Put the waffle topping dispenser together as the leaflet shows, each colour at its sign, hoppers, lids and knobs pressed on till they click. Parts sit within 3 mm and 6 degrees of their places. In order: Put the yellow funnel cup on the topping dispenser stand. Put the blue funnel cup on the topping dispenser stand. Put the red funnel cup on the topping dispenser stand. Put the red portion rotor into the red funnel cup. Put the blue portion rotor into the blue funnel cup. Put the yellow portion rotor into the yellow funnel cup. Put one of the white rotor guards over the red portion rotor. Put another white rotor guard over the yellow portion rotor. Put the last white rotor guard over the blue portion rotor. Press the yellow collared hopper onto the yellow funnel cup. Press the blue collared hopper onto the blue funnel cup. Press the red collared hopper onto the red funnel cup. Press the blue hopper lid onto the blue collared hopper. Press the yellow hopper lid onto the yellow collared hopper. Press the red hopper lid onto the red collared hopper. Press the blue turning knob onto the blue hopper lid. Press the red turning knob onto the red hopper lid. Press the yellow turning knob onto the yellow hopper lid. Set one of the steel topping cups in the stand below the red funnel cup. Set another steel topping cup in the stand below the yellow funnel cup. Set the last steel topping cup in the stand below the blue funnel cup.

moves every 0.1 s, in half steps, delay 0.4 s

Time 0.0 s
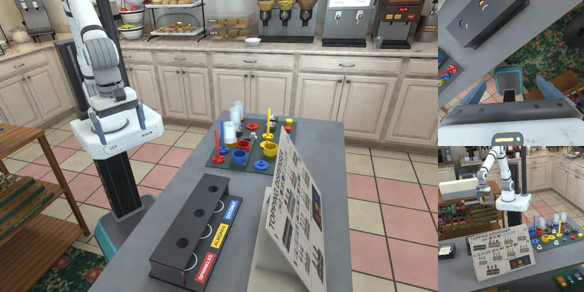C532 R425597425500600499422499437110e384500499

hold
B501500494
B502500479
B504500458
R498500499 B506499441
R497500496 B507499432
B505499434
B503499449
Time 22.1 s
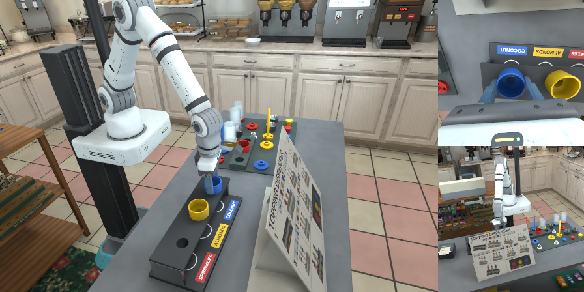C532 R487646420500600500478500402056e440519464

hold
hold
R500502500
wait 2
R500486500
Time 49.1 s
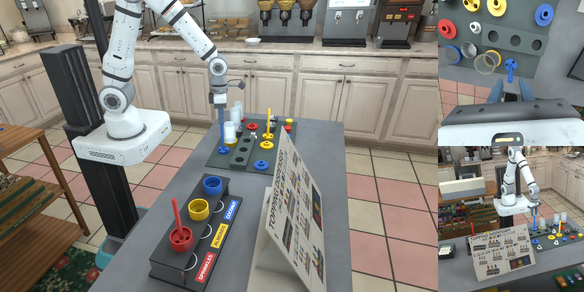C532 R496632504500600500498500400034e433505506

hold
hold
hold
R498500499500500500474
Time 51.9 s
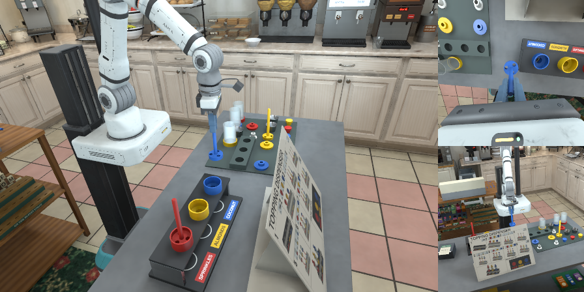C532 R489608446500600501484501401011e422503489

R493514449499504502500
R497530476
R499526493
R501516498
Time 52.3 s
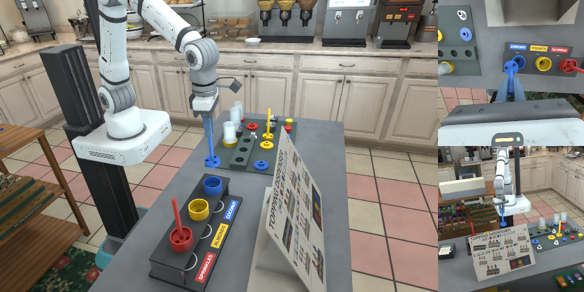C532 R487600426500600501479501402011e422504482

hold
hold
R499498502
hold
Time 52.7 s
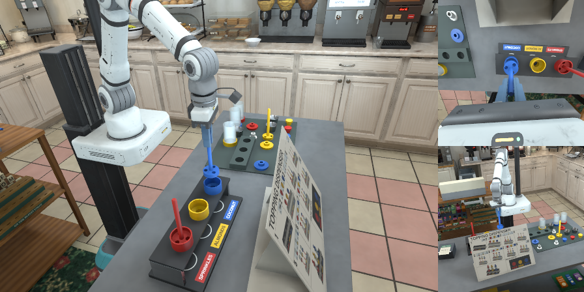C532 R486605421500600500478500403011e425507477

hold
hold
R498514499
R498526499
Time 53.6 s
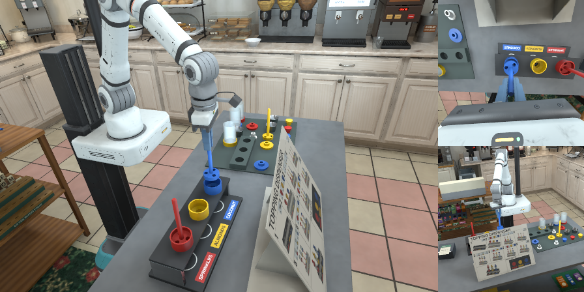C532 R486609421500600500478500402011e426507476

R499510502
hold
R500502500
hold
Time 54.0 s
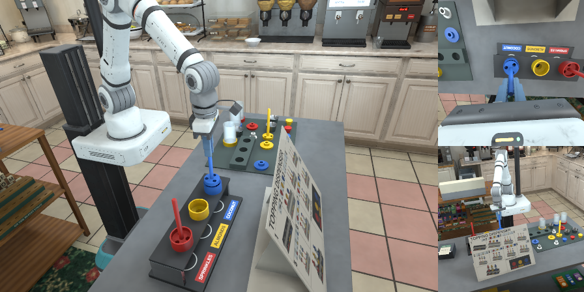C532 R486613420500600500478500402011e428508475

hold
R500510500
R497520501
R500524500
R500522500
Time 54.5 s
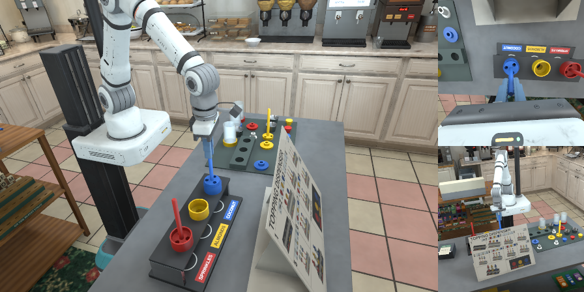C532 R486615421500600500478500402011e428509474

R500514500
hold
hold
R500500500500500500523
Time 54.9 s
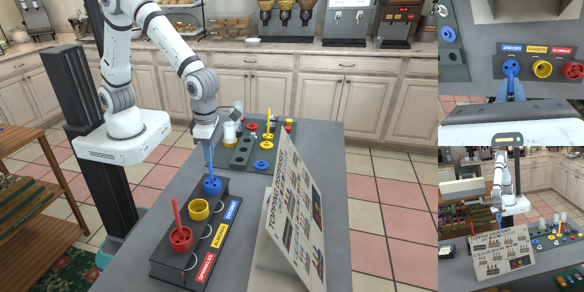C532 R486618421500600500478500402011e429510473

hold
hold
hold
hold
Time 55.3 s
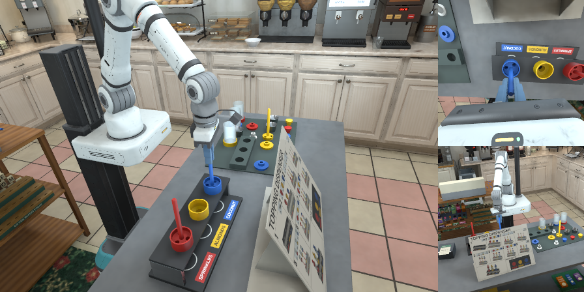C532 R486620421500600500478500402011e430510473

hold
R500488500
R500464500
R500436500
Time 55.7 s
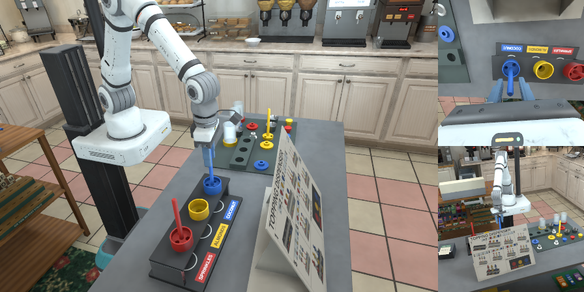C532 R486620421500600500478500402034e430510473

R500412500
R503400506
R511398517500498500500
R524414540500496500500
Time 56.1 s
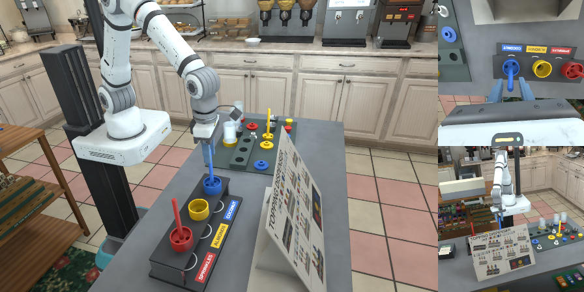C532 R486615421500600500478500402034e429509474

R538440564500494500500
R547472582500492500500
R552500589502490501500
R551520591502490501500
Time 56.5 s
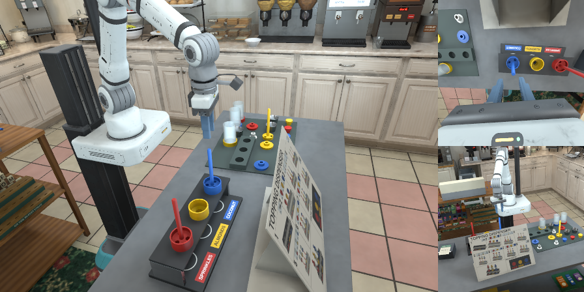C532 R488594423500600500479500402034e423505480

R552528589501492498500
R551528591501492498500
R551528591500492500500
R552530589500492500500
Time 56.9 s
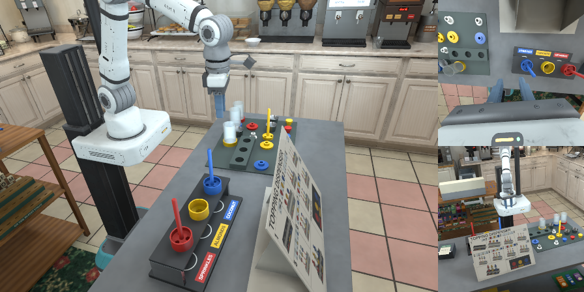C532 R498590441500600500485500401034e423503487

R552530589501490498500
R550528588503490499500
R550528588502492501500
R552528589500492500500
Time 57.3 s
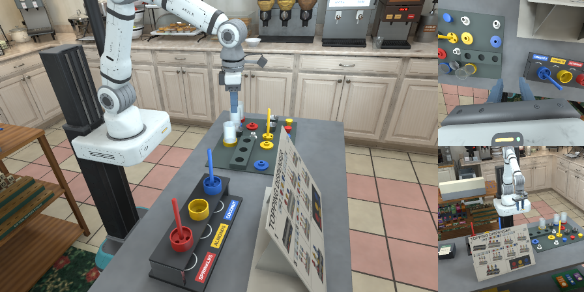C532 R509596460500600499491499400034e428504492

R551530591501490498500
R551528591501490498500
R552528589500492500500
R552530589500492500500
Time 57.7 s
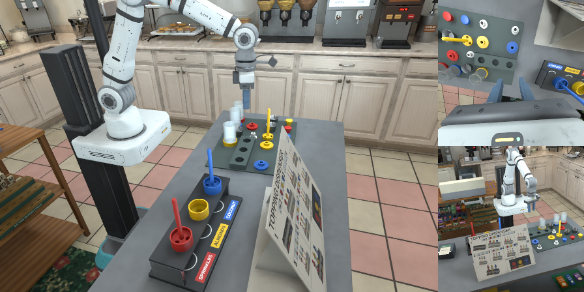C532 R520602479499600500497500400034e436507496

R552530589503492499500
R550528588503490499500
R550528588501490498500
R551532586500492500500
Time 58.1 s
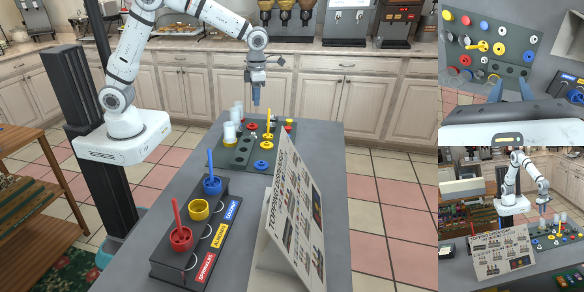C532 R531609499499600499504499400034e446511502

R547536582500492500500
R537542563501494498500
R520544535501496498500
R507534513
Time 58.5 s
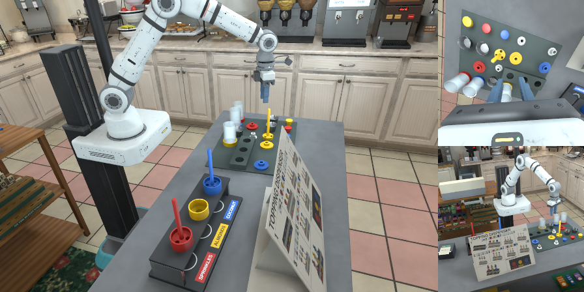C532 R542615518500600500511500401034e456519510

hold
hold
R498498499
hold
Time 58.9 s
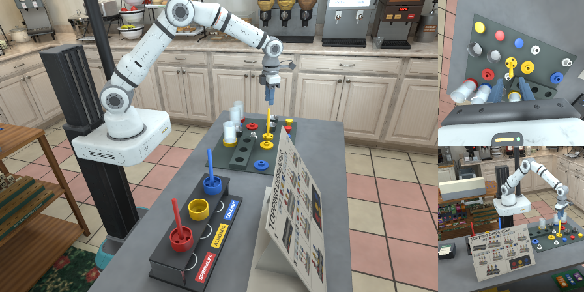C532 R549624529500600500515500401034e465527516

hold
R498520499
R498540499
R499556497
R499560497
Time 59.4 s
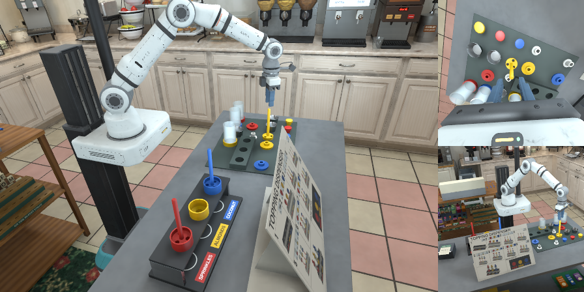C532 R549625529500600500515500401034e466528517

R498554499
R498542499
R498524499
hold
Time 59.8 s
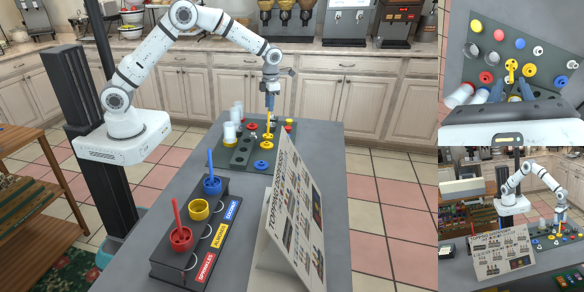C532 R549632529500600500515500401034e468530517

hold
hold
hold
R500498500500500500473
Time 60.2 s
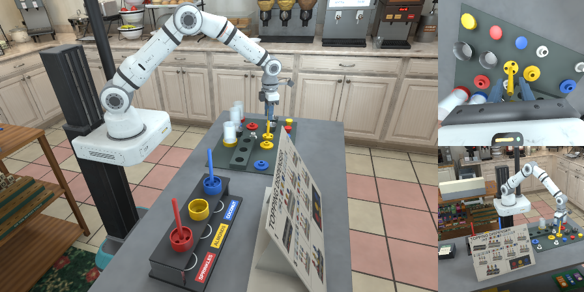C532 R549642529500600500515500401034e471534517

hold
hold
hold
hold
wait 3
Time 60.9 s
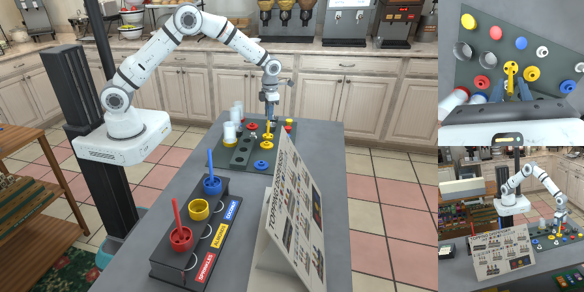C532 R549641529500600500515500401024e471534517

R498496499
R498476499500500500504
R497452494
R485438469500502500500
R468438442500506500500
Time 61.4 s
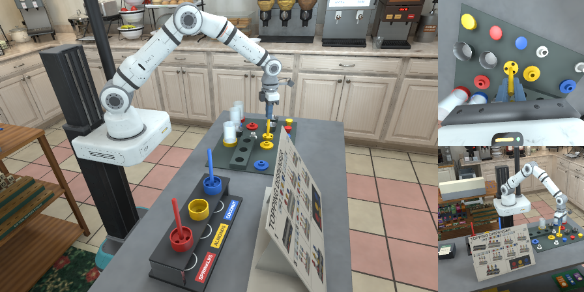C532 R549641529500600500515500401011e471534517

R457442423500508500500
R454448416500508500500
R453452414500506500500
R453452414499506502500
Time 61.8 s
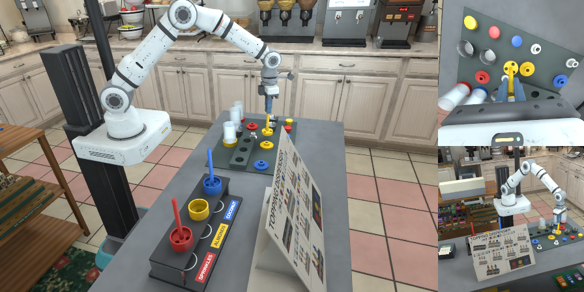C532 R546631524500600500514500401011e467529515

R453452414499506502500
R453452414499508502500
R453454414500508500500
R453454414500508500500
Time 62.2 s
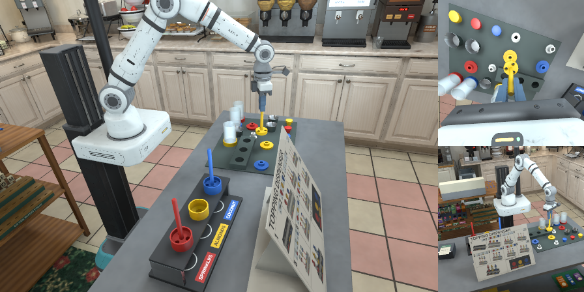C532 R537620506501600501508501400011e456519507

R453452414500506500500
R453452414497506501500
R453452414497508501500
R453452414500508500500
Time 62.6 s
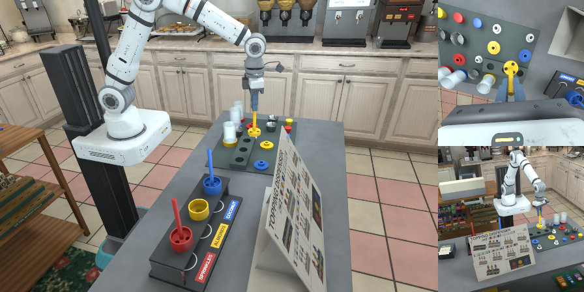C532 R527611488500600501503501400011e446512500

R453452414500506500500
R453452414500506500500
R453454414499508502500
R453454414499508502500
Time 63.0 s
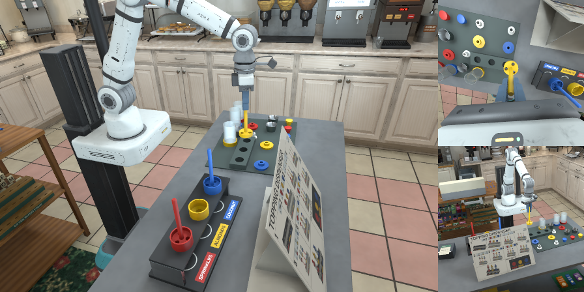C532 R516600469500600500497500400011e435507495

R454452412500508500500
R453452414498506499500
R453454414497506501500
R453454414499508502500
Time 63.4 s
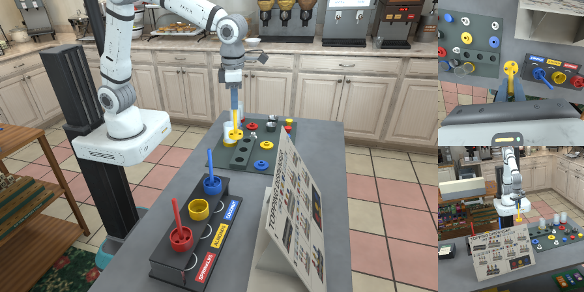C532 R506590450500600501492501400011e428504490

R454454412500508500500
R454454412500506500500
R453452414500506500500
R453456414499508502500
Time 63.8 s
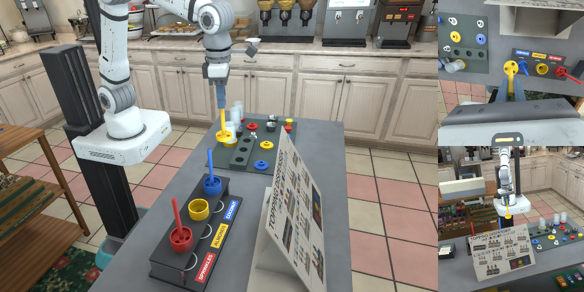C532 R496580432500600500487500401011e423504486

R451472410499508502500
R452494411498508499500
R463536430498506499500
R474574455
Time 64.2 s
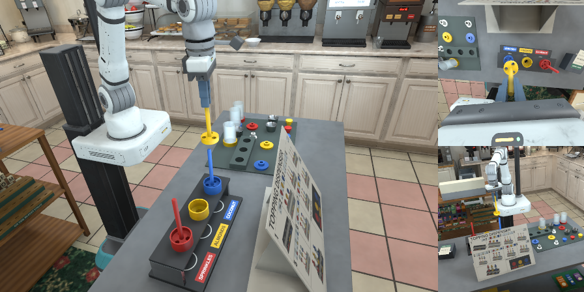C532 R486570413500600501482501402011e421505480

R488594480499502502500
R497594494
R499592502
R499588502
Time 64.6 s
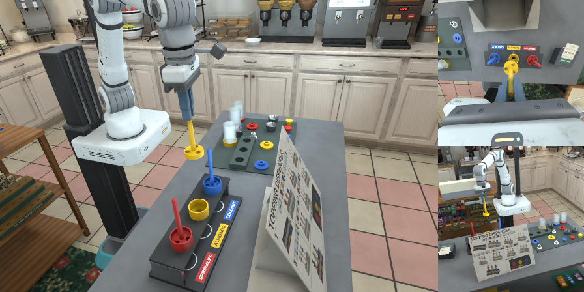C532 R477573397500600500477500403011e421508471

R499576502
R499564502
R499542502
R500524500
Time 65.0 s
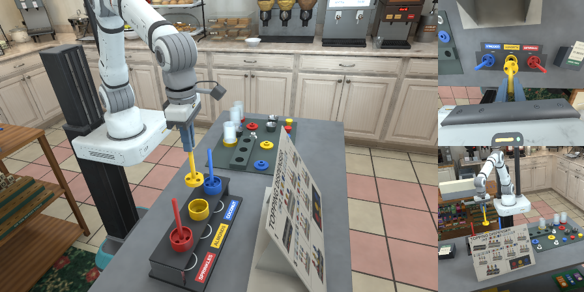C532 R476593395500600500476500403011e423510467

R500510500
hold
hold
hold
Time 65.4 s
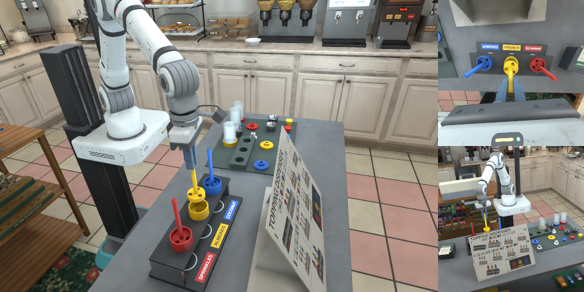C532 R476605395500600500477500403011e425512464

hold
R500514500
R501526498
R501532498
R501528498
R499522502
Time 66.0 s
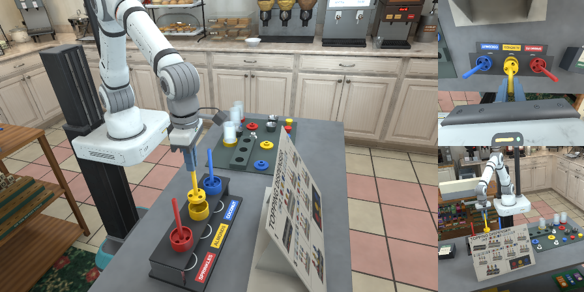C532 R476606395500600500477500403011e425512464

R499516502
R500512500
R500510500
R500506500
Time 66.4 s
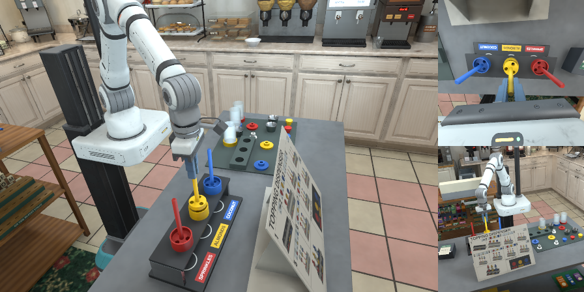C532 R476613395500600500477500403011e427514462

hold
hold
R500508500
R500520500
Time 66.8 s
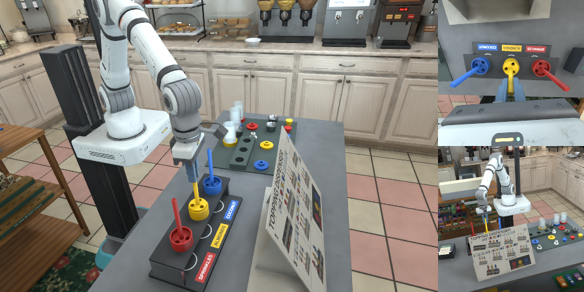C532 R476615395500600500477500403011e427514461

R500524500
R497522501
R497514501
hold
hold
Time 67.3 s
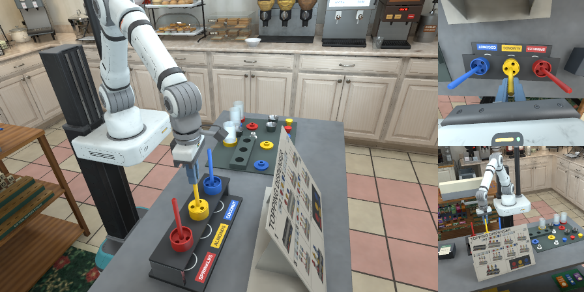C532 R477617395500600500477500403011e428515460

R500506500500500500526
hold
hold
hold
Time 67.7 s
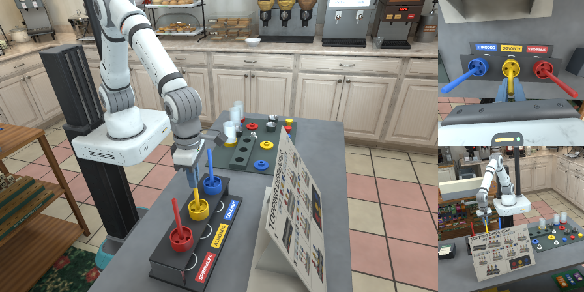C532 R476620395500600500477500403011e428516459

hold
hold
R500494500
R500474500
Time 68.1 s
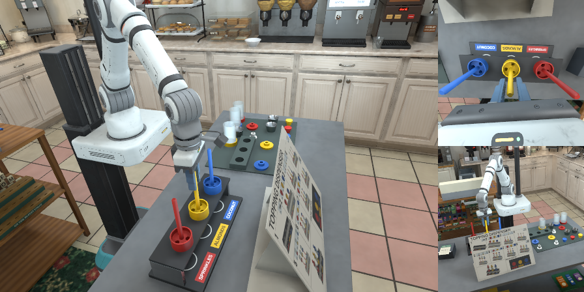C532 R476621395500600500477500403028e429516459

R500450500
R500422500
R505404503502498501500
R520404518500494504500
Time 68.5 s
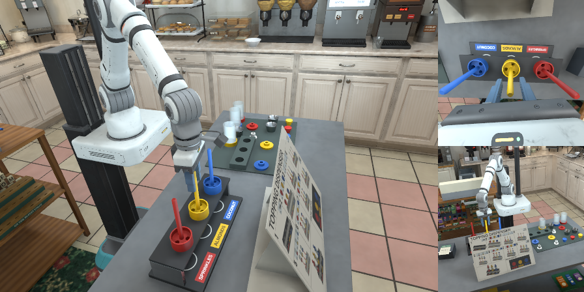C532 R476620395500600500477500403037e428516459

R536416535499490506500
R555450554499486511500
R569484566500482513500
R577510573500482513500
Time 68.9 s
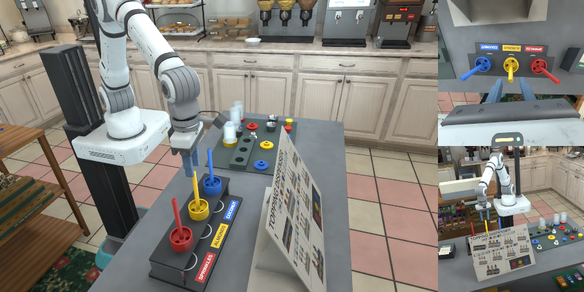C532 R477605395500600500477500403037e425512464

R575518572500480513500
R572520573499480515500
R574522574499480515500
R574522574500480513500
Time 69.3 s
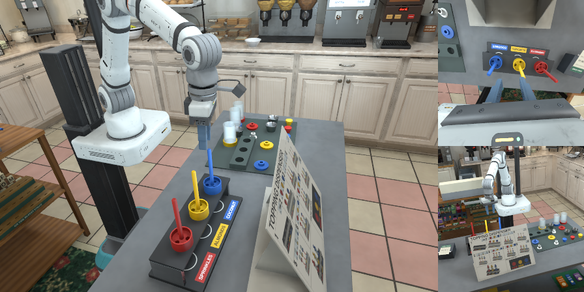C532 R487594406493600499487498401037e429511470

R574520574498482512500
R573520571498482512500
R575522572500480513500
R573522571500480513500
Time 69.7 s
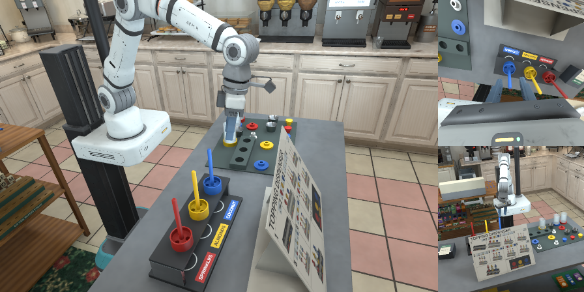C532 R501597419483599496500496400037e441515474

R573520571500480513500
R575520572500480513500
R575522572500480513500
R574528569498482512500
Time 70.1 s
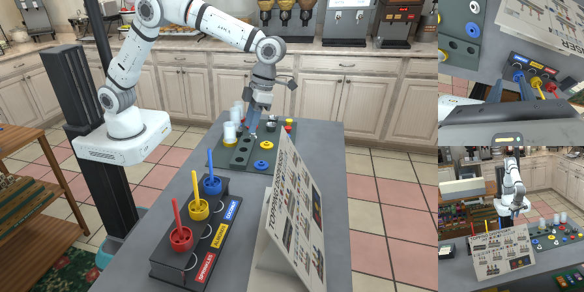C532 R519602437473596491516496401037e454522479

R571534567498482512500
R563552561499484511500
R552570551500486509500
R536588535501490507500
